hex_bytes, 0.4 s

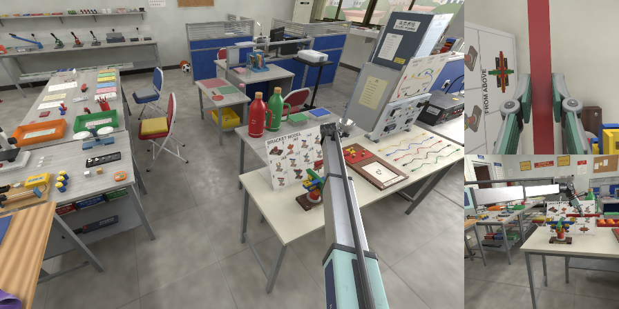R 556 729 877, 43 88 19, 40 0 -91, 19. Base. Camera 926, 0 63 78, 100 0 0

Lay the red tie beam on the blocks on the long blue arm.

4FDA1F52D8138037E8FFA800800800
